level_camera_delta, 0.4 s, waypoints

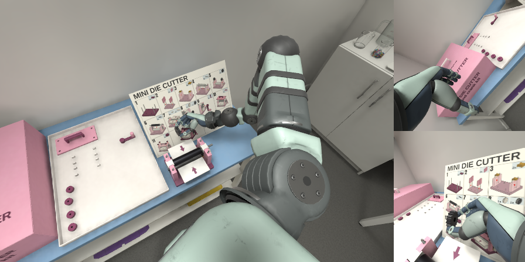R -67 585 391, -73 49 -48, -56 -1 83, 17, tips 14 19 105, 13 59 105, 6 37 53, -9 36 47. L -527 491 -122, -2 100 3, 42 4 -91, 73, tips 13 3 105, 17 -82 106, 4 -82 105, -11 -82 102. Base. Head -45 56. Camera 740, 0 83 56, 100 0 0

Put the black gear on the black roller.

R497499499500500500485t501513497i501489497m500500501r500500500 L498502499500500500501t500500500i500501500m500500500r500500500 B453428455
